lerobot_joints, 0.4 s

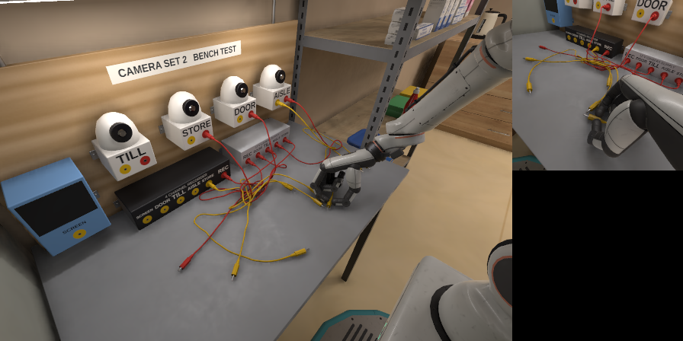R joints 44 21 126 -104 -63 99, 447 -123 797, -14 42 -90, 95 31 0, 0, tips 26 51 154, 26 77 156, 9 62 93, -14 58 83, -30 58 75. Torso joints 438. Base. Camera 240 401 1344, 55 -55 -63, -71 -71 0
{"j1.pos": 43.9, "j2.pos": 20.7, "j3.pos": 126.3, "j4.pos": -103.7, "j5.pos": -63.4, "j6.pos": 98.7, "grip.pos": 0, "thumb_x.pos": 25.5, "thumb_y.pos": 51.1, "thumb_z.pos": 153.7, "index_x.pos": 26.3, "index_y.pos": 76.9, "index_z.pos": 155.7, "middle_x.pos": 9.2, "middle_y.pos": 61.6, "middle_z.pos": 93.2, "ring_x.pos": -13.8, "ring_y.pos": 57.8, "ring_z.pos": 83.1, "little_x.pos": -30.3, "little_y.pos": 57.6, "little_z.pos": 75.0, "t1.pos": 438.3, "forward.pos": 0.0, "left.pos": 0.0, "turn_left.pos": 0.0}

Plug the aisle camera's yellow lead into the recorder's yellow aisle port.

{"j1.pos": 41.2, "j2.pos": 11.9, "j3.pos": 130.6, "j4.pos": -102.9, "j5.pos": -58.9, "j6.pos": 100.1, "grip.pos": 0, "thumb_x.pos": 26.9, "thumb_y.pos": 69.7, "thumb_z.pos": 145.1, "index_x.pos": 29.7, "index_y.pos": 61.2, "index_z.pos": 146.1, "middle_x.pos": 9.2, "middle_y.pos": 63.2, "middle_z.pos": 87.7, "ring_x.pos": -14.8, "ring_y.pos": 59.9, "ring_z.pos": 78.1, "little_x.pos": -30.5, "little_y.pos": 58.9, "little_z.pos": 72.1, "t1.pos": 438.5, "forward.pos": 0.0, "left.pos": 0.0, "turn_left.pos": 0.0}
